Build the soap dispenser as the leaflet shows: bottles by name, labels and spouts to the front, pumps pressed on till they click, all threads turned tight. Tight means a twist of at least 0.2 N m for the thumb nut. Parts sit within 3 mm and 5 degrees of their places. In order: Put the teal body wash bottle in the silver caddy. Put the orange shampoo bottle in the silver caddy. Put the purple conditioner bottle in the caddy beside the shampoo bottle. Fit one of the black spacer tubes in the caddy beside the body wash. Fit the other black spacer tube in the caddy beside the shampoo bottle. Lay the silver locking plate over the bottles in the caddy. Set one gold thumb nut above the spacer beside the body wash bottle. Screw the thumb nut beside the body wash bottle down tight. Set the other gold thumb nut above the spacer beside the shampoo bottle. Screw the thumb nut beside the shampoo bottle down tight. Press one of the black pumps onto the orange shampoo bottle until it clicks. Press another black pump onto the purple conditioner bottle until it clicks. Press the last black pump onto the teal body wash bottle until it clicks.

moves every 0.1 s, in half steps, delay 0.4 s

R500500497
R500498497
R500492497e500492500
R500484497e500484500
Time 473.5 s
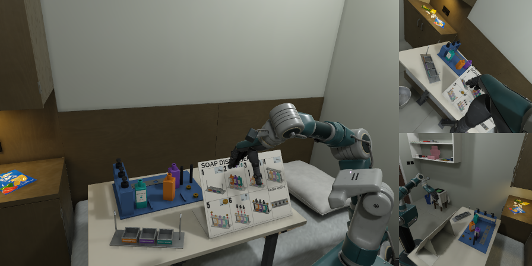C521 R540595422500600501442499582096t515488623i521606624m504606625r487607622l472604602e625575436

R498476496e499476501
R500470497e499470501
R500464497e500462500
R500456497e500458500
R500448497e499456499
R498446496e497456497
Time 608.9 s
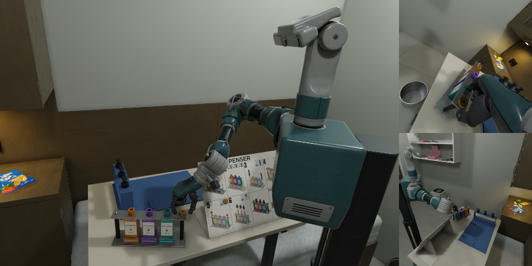C521 R492650443495600501405496469024t515520624i516575626m506543574r490540566l478539560e553567517

R503502497500500500500
hold
hold
R500490497e509500503
R500478497e513498504
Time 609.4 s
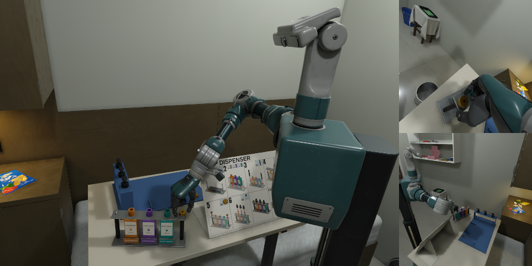C521 R491651444494600498419494441024t515520624i516575626m506543574r490540566l478539560e555564518

R503468497e519494507
R503468497
R501478496
R501492496
hold
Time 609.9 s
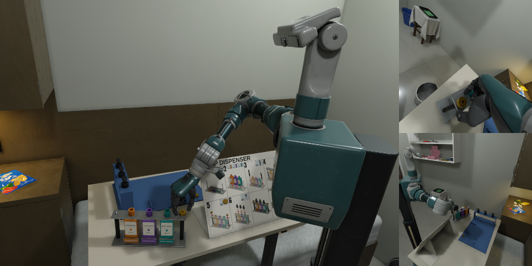C521 R491647444495600498419495442024t515520624i516575626m506543574r490540566l478539560e557564518

hold
R503492497t500499500i500501500
R504486496500498500500
hold
hold
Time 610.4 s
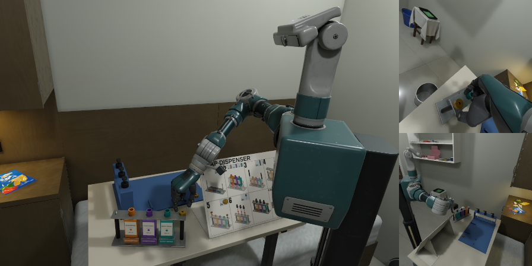C521 R491644444495600498419495442024t515520624i516575626m506543574r490540566l478539560e558563518

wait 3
R500500497
R499504499
R499514499
R501524499
R503528497
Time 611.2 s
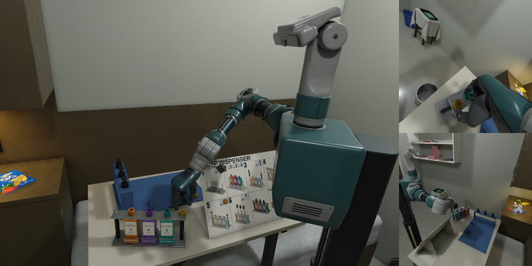C521 R492643444495600498420495441026t515519624i515575626m506543574r490540566l478539560e558562519

R503526497
R500520497
R500514497
hold
R503502497
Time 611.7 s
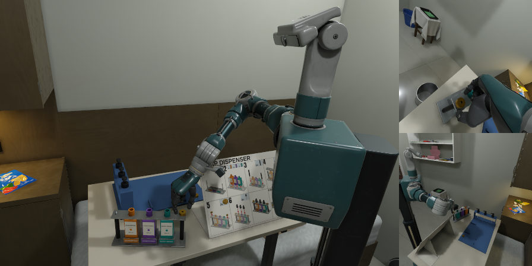C521 R491648444495600498420495441026t515519624i515575626m506543574r490540566l478539560e557565518

hold
hold
hold
Rt500505500i499495500
R500500497499502501500
Rt500505500i500494500
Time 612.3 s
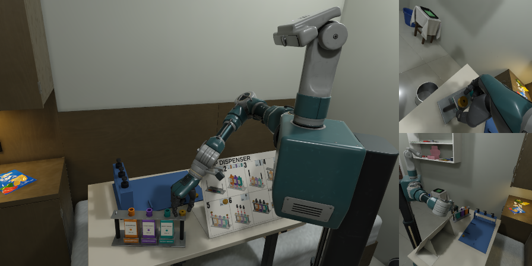C521 R491650444495600498420495441026t515519624i515575626m506543574r490540566l478539560e557566518

R501500496500500500500t500504500i500494500
Rt500504500i500494500
Rt500504500i500494500
Rt500504500i501493500
Rt500501499i500497499
R501500499t500507498i501492497m500500499r500500499l500500499
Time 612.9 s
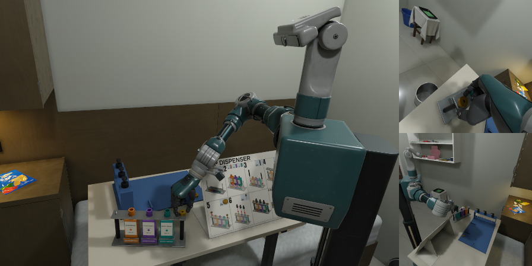C521 R491650444495600497419494441016t515525624i515568626m506543574r490540566l478539560e557567518

Rt501514496i502486495m500500497r500500497l501500497
Rt501518495i503482494
Rt501517495m500500497r500500497l501501497
R503498497500504500500m500500497r500500497l501501497
R503498497500512500500m500500497
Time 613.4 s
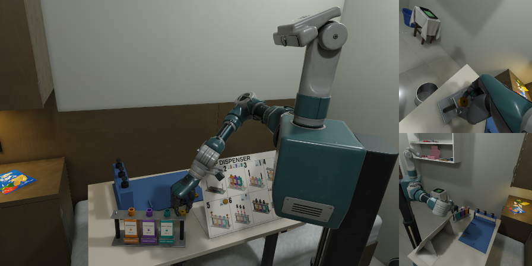C521 R491650444495600497419494441011t515528624i515564625m507544573r490540565l479539559e557567518

R501498496500522500500m500500497r500500497l500500498
R501500496500530500500
R503500494500542500500m500500497r500501497l500500498
R501498493501554501500
R500498492501562501500t504515496m500500497r500501498l500501498e476542488
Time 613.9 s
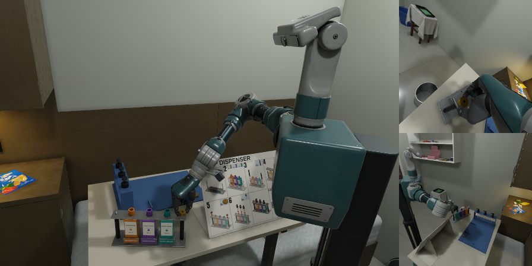C521 R491650444495600498415494448010t515529624i515564625m507544568r490540560l479540555e558569518

R500498492501566501500
R500498492500566500500t506515496m500501498r499501498
R500498492500564500500e447538471
R500498489501564499500t506516496i502484495r500501499l500501499
R500498489503564500500
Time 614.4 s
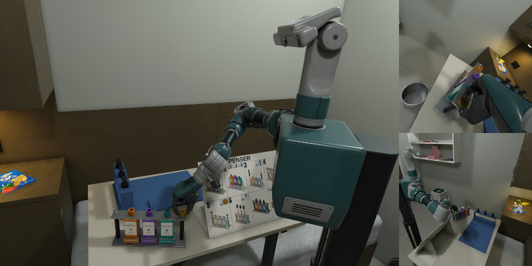C521 R491650443494600500401494492010t512529624i516563625m507544564r490541557l479541552e554580516

R498498490503564500500e438542455
R498498490500564500500e444540452
R497498489500564500500e449540452
R496498490501564499500t507515495r499501500e456544450
R496500490501564499500e444512452
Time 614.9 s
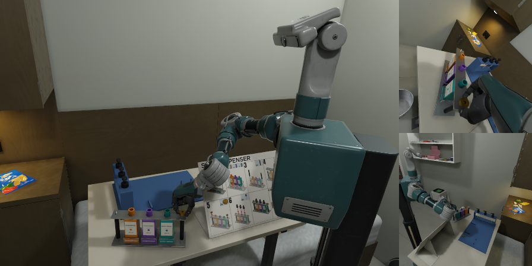C521 R491650443495600503412494547010t513529624i515563625m507545563r490542556l478542551e540590507

R496500490501564499500e421456455
R496498493501564499500t506512497i503482494e416424458
R498496496501566499500t502510497i503481493e430430461
R504498498501566499500t498504499i503483494e450450466
R506498497500566497500t497505499i502486496e462466467
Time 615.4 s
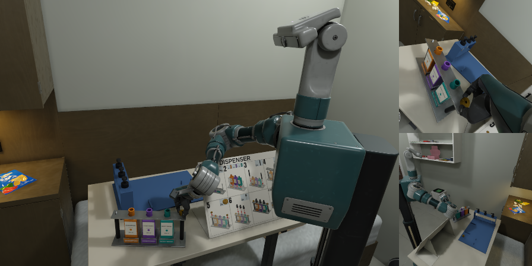C521 R489651442497600505451494587006t517534623i515564626m507545563r490543556l478542551e526594495

R508496494500552497500i502488496e477480478
Rt498505499i501487496
Rt499506498i502487495
R510500496500500497500
R511500497t500507498i502490496
